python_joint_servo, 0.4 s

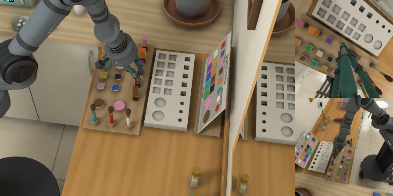R joints 18 -27 37 128 23 -6 -58, 601 1 83, 34 2 -94, 69 -68 24, 24. Torso joints 793. Base. Camera 237 -1028 1477, 21 54 -82, 94 -35 1
arm.servo_j([0.313, -0.464, 0.652, 2.234, 0.395, -0.109, -1.015])
arm.gripper.move(0.024)
torso.move(0.793)
base.move(0.000, 0.000, 0.000)

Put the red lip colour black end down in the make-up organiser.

arm.servo_j([0.309, -0.461, 0.652, 2.233, 0.397, -0.108, -1.016])
arm.gripper.move(0.016)
base.move(0.000, 0.000, -0.001)
